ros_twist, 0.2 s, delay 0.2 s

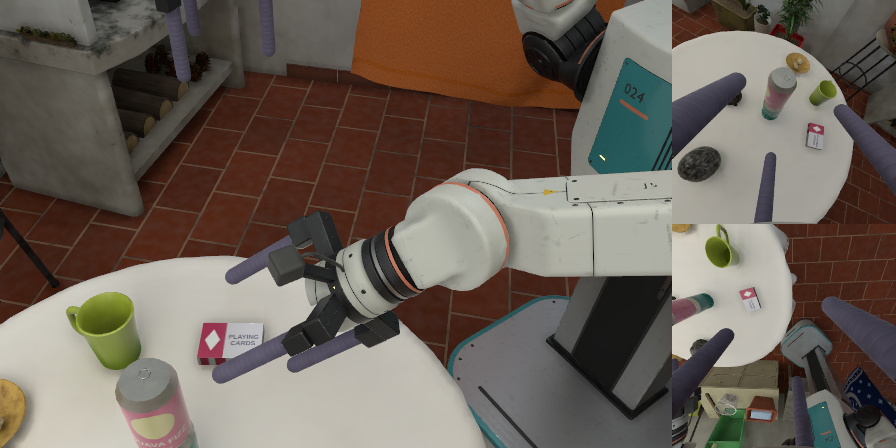R 656 -328 1189, 0 0 -100, 0 -100 0, 116. L 787 1 1062, 65 -42 -63, -19 -89 41, 116. Camera 927 354 1577, -40 -60 -69, -84 55 1

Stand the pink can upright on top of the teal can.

right_twist: {linear: {x: 0.001, y: -0.002, z: 0.000}, angular: {x: 0.00, y: 0.00, z: 0.00}}
right_gripper: {position: 0.116}
left_twist: {linear: {x: 0.001, y: -0.001, z: -0.001}, angular: {x: 0.00, y: 0.00, z: 0.00}}
left_gripper: {position: 0.116}
